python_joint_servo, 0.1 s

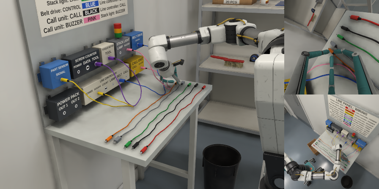R joints 96 50 -96 89 -136 107 116, 629 -472 33, 12 -76 -64, -10 63 -77, 18, tips 0 -15 200, 13 8 200, -13 8 199. Torso joints 245. Base. Camera -56 759 584, 54 -73 -41, -81 -58 -4
arm.servo_j([1.667, 0.874, -1.677, 1.549, -2.368, 1.867, 2.027])
arm.gripper.move(0.018)
arm.move_thumb(0.000, -0.015, 0.200)
arm.move_index(0.013, 0.008, 0.200)
arm.move_middle(-0.013, 0.008, 0.199)
torso.move(0.245)
base.move(0.000, 0.000, 0.000)

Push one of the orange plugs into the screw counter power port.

arm.servo_j([1.666, 0.882, -1.678, 1.531, -2.375, 1.848, 2.010])
